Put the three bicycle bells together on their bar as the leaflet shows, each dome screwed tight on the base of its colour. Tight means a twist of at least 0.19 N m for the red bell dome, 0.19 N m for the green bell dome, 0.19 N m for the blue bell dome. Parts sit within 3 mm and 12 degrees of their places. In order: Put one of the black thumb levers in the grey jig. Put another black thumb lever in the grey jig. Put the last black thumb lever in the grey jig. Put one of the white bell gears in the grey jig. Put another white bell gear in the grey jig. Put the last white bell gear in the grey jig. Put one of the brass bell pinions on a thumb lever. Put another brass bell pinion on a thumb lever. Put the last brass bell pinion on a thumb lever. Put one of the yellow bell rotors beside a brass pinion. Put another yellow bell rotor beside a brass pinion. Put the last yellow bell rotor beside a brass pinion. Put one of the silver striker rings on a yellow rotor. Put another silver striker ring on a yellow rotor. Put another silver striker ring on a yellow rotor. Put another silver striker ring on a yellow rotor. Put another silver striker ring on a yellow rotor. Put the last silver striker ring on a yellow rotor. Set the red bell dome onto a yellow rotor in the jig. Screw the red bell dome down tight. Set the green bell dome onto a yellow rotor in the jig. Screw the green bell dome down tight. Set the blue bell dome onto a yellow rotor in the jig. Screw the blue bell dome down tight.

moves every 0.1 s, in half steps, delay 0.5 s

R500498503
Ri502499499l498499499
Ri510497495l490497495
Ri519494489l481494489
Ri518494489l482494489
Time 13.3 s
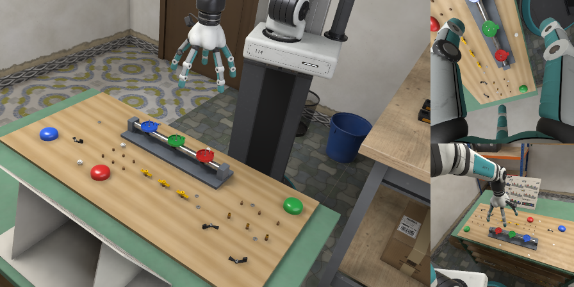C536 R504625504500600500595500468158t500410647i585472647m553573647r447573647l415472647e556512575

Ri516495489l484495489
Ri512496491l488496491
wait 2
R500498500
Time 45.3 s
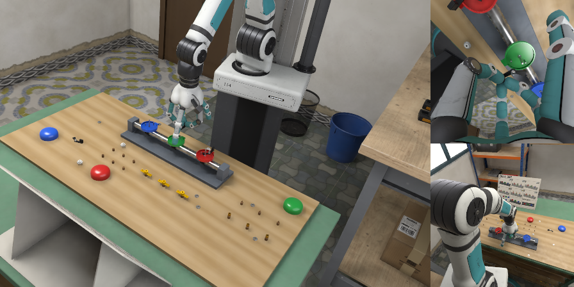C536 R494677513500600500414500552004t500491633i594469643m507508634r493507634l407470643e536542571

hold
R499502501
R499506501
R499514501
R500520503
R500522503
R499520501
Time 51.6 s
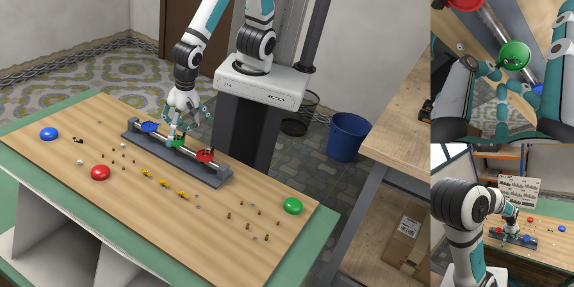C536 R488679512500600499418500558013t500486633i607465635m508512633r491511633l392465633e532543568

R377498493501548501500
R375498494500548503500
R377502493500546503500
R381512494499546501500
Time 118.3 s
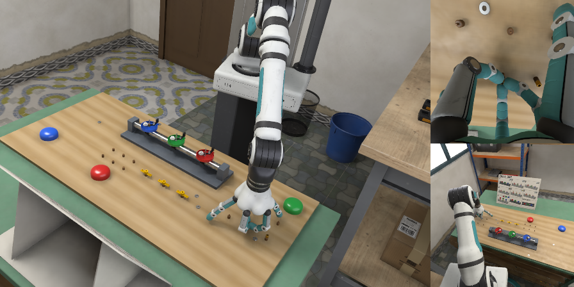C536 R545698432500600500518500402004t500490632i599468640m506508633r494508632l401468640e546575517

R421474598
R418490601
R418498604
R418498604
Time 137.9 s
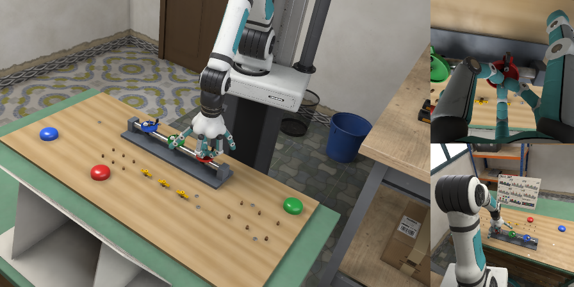C536 R512685489500600500518500402004t500490632i594469643m507508633r494508633l399467639e535547554

Rt500497500m502502500r498502500
Ri502499499m501502500l499500499
Ri510497493l494498495
Ri512496492r500501500l492497494
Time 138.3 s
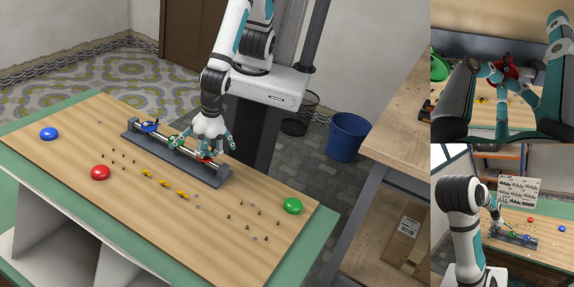C536 R512685489500600500518500402007t500489633i594469643m507509633r493509633l399467639e535547554

R499492501i512496491l491497492
R499482501i510497492r500500499l493498494
R497468500499502499500i507498494r500500499
R493454493500508500500
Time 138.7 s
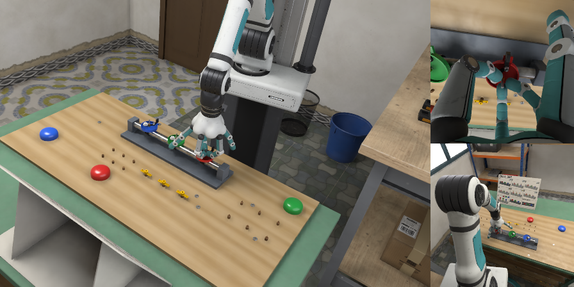C536 R512685489500600500518500402012t500486633i595469643m509511633r492511633l399467639e535547554

R485454475500522500500i503499498l499499499
R477470454500538500500
R464498432500556500500
R454524414500572500500
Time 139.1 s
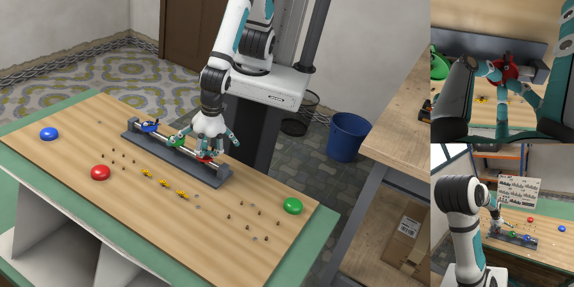C536 R512683489500600500518500402012t500486633i609465633m509511633r492511633l389464631e536546556

R452546410500576500500
R458558418500568500500
R467554438497554500500
R478538461497536500500
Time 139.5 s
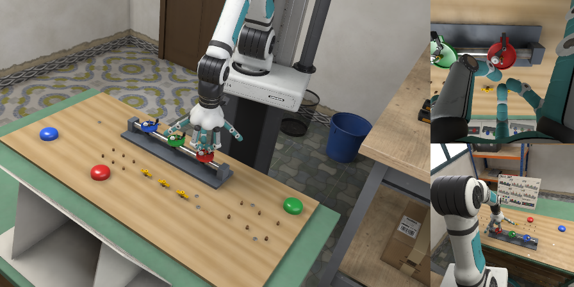C536 R508676482500600500497500400012t500486633i613463629m509511633r492511632l387463629e534548552

R488520481497518500500
R495506493499506501500
hold
hold
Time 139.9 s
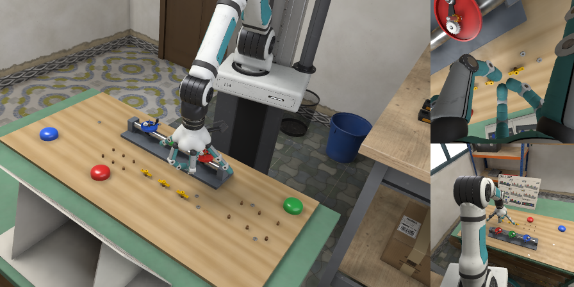C536 R499686464501600501448501415012t500486633i613463629m509511633r492511632l387463629e527560535

hold
R500502500t500497500m502503500r498503500
R503506497500498500500t500495500m503504500r497504500
R507512493500496500500
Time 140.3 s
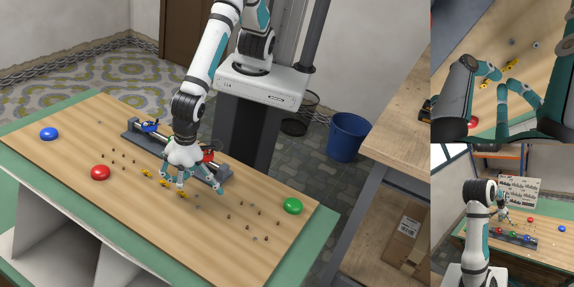C536 R496690459500600501438501422012t500486633i613463629m509511633r492511632l387463629e526563533

R508518491499496499500
R507526493499496499500
R504528496
R501526499499498501500
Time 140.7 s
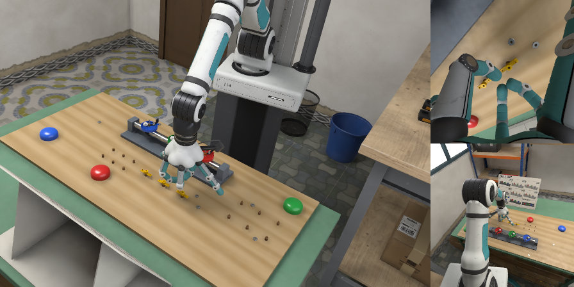C536 R497691459500600500438500421017t500483633i613463629m510513633r490513632l387463629e526563532

R501522501
R500514503500500500500
R499508501
R499502501
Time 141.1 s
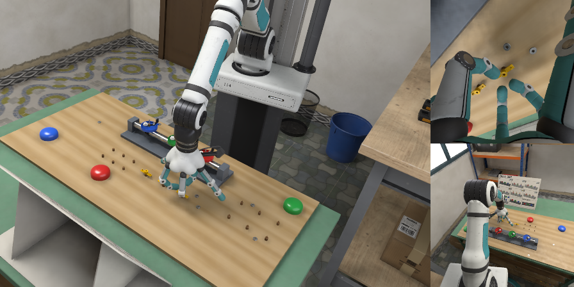C536 R498696457501600500440500420022t500481633i613463629m511515633r489515632l387463629e525566529

hold
hold
Rt500504500m497497500r502497500
Rt500506500m496496500r503496500
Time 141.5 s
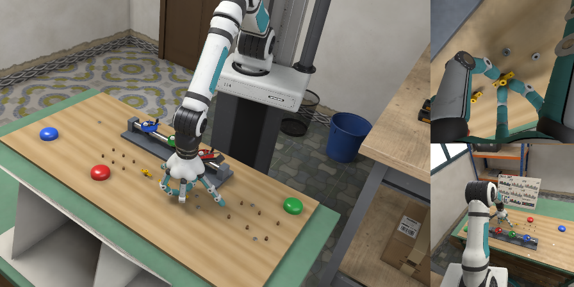C536 R498700457500600500440500420022t500481633i613463629m511515633r489515633l387463629e525568527

Rm496496500r503496500
Rt500505500m497495500r503496500
Rt500501499m499499499r500499499
Rt500502498i498501502m499498497r501498498l502501502
Rt500502497i495502505m499497496r501498497l505502505
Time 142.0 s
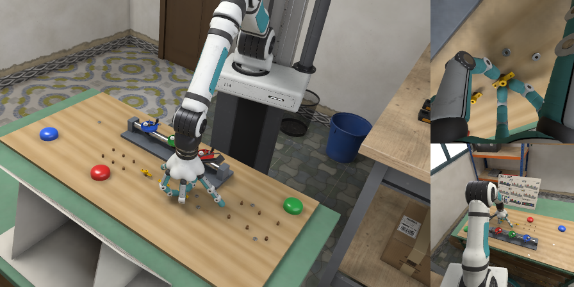C536 R498700457500600500440500420019t500483633i613463629m510514633r490514633l387463629e525568527

Rt500503498i494502505m498496497r502497498l506502505
Ri494502505l506502505
R500498503i494502505m498497498l506502505
Ri494502505l506502505
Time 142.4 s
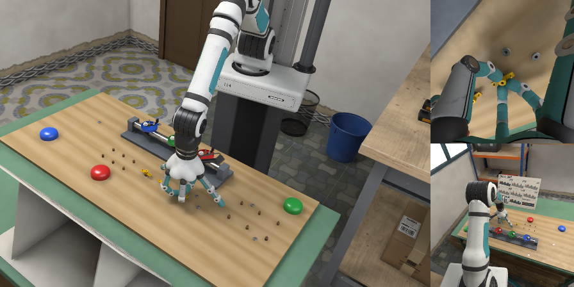C536 R498700457500600500440500420011t500487633i613463629m508511634r492512633l388463629e525568527

Ri494502504l506502504
Ri498500501l502501501
R500492503
R500482503i497501501l503501502
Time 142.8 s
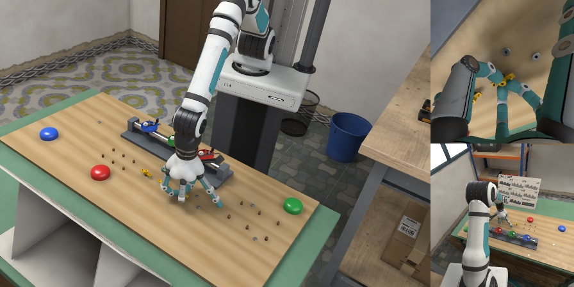C536 R498700457500600500440500420010t500488631i606466635m507511633r492511632l394465635e525568527

R502462510i496502503l505502503
R508440521i495502503
R516424539i495502503
R524418560500502500500t500501500i498501501l503501501
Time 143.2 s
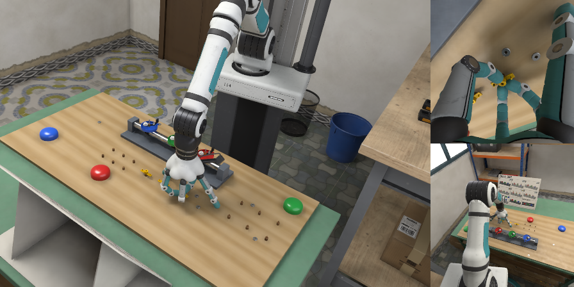C536 R498700457500600500440500420010t500489631i601467639m507511633r492511632l400467639e525568527

R531430579i498501501
R537452596501502499500
R538474597501502499500
R534488585
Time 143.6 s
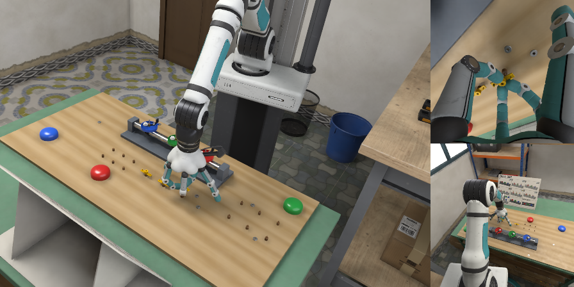C536 R500691460500600500440500420009t500489631i597469642m507511633r492511632l404469642e528560535

R524498563501502501500
R515500540
R507500522501502499500
R502498510
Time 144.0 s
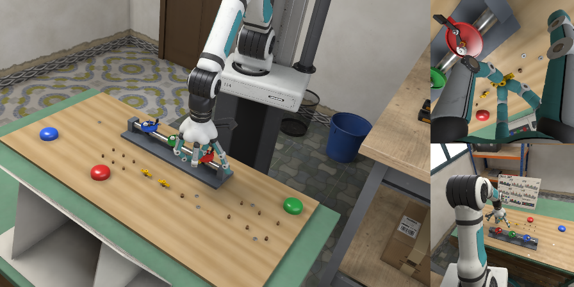C536 R507678477500600499439500421010t500488632i594470643m507511633r492511632l407470643e535548552

hold
hold
hold
R500502503
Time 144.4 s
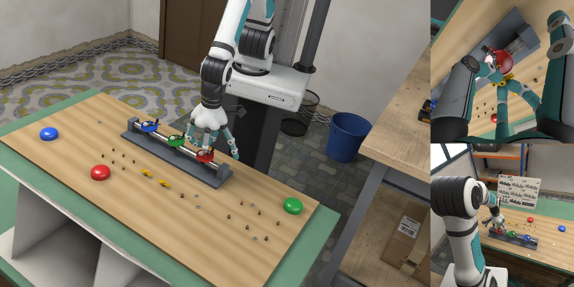C536 R512677488499600500438499421010t500488632i594470643m507511633r492511632l407470643e537545559

R500504503
R500510503
R499512501
R499512501
R499508501
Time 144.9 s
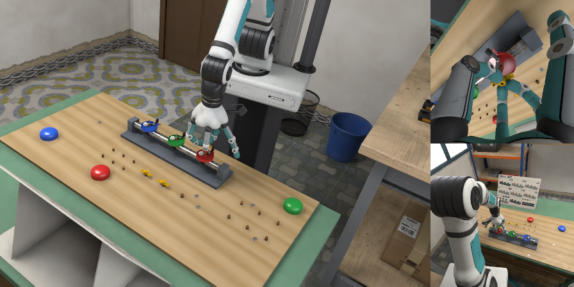C536 R512677489500600500438500422010t500488632i594470643m507511633r492511632l407470643e537545559

R500504503
R500502503
R497502503
hold
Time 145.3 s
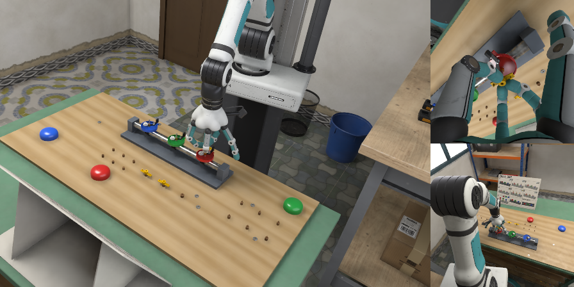C536 R512680489500600500438500422010t500488632i594470643m507511633r492511632l407470643e537546557

hold
R499498501
R500498500
Rt500502499i499500500m498498499r502498498
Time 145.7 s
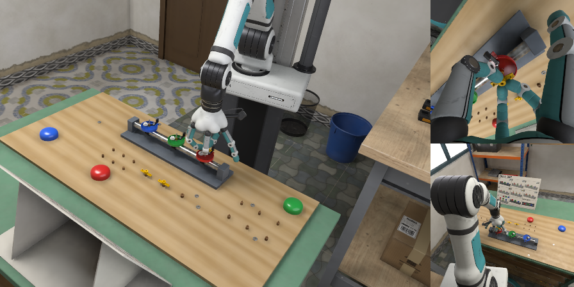C536 R512681489500600500438500422010t500488632i594470643m507511633r492511632l407470643e536546556

R501498501
hold
R499500504
R497500506
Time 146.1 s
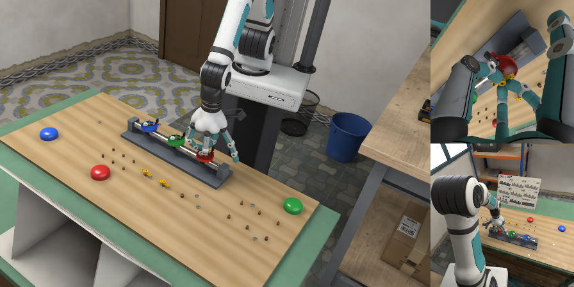C536 R512681489500600500438500422009t500488632i594470643m507510633r492511632l407470643e536546556

hold
hold
R500498503
R501498501
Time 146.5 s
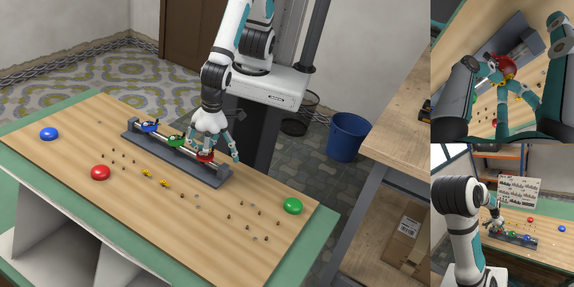C536 R512681489500600500438500422009t500488632i593470643m507511633r492511632l407470643e536546556

hold
hold
R499500501
hold
hold
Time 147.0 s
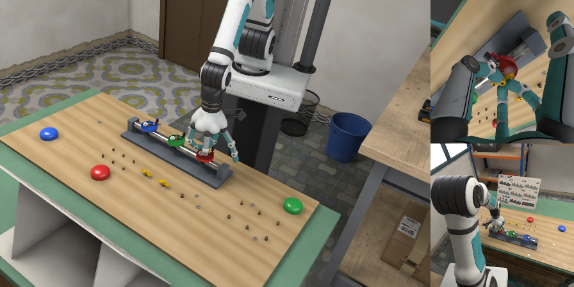C536 R512681489500600500438500422009t500488632i593470643m507511633r493511632l407470643e536546556

hold
R497504503
R497508503t500503498m499497498
R500512503
R500512503
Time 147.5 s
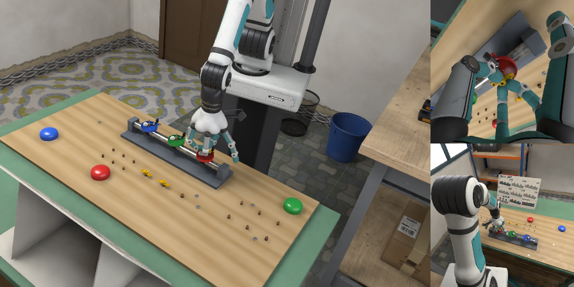C536 R512682489500600500438500422009t500488632i593470643m507511633r493511632l407470643e536546556

hold
R499500501
hold
hold
Rt500501499m499499499r501499499
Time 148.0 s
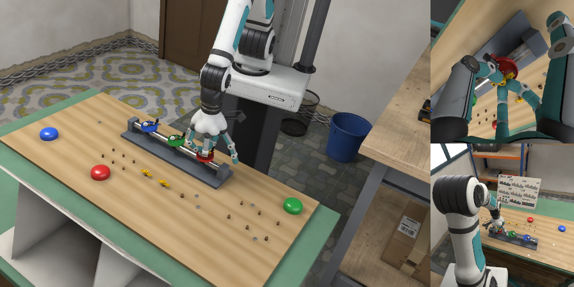C536 R512684489500600500438500422009t500488632i593470643m507510633r493511632l407470643e536547554

Rt500501500m499500500r500499500
Rt500499500m500501500r500501500
Rm501501500r499501500
Rt500499500m501501500r499502500
Rt500498500m501501500
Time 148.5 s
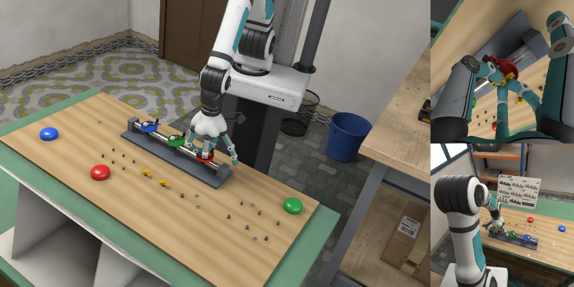C536 R512684489500600500438500422009t500488632i593470643m507510633r493511632l407470643e536547554

Rt500497500m502502500
hold
Ri508497495l492497495
Ri512496493r499500500l487495492
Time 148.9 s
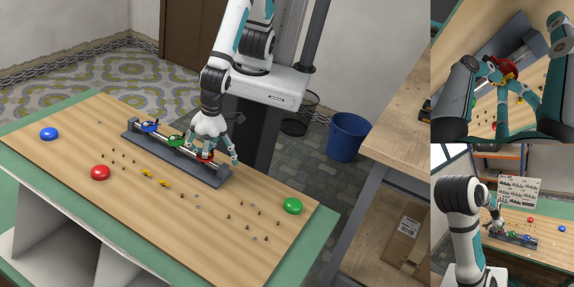C536 R512684489500600500438500422011t500487633i593470643m508511633r492512632l407470643e536547554

R500494503i512496492l486495491
R500484503i510497493m500500499l489496492
R494468500i509497493l493498494
R487456494500502500500r500501500
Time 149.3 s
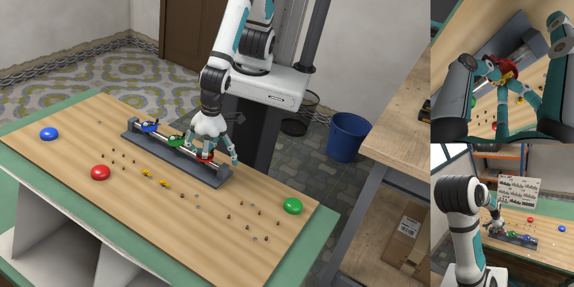C536 R512684489500600500438500422016t500484633i593470643m509513633r491513632l406470642e536547554

R469458483500504500500i504499497
R450474468500506500500l498500498
R429500454500510500500
R411526440500512500500i501499499
